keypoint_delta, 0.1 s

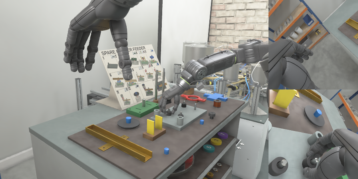R 145 359 869, -5 100 0, -99 -5 -15, 17, tips 11 24 104, 20 54 105, 5 54 104, -8 35 47, -18 35 43. L -47 73 355, 0 100 0, 75 0 -66, 81, tips 13 10 103, 18 -89 104, 3 -90 105, -11 -90 102, -24 -88 86. Base. Camera 397, 0 29 96, 100 0 0

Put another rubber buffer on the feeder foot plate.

R500498500504499500495499499t500498500i500503500m500503500r500500500l500500500 L500500500500500500500500500 B500500500
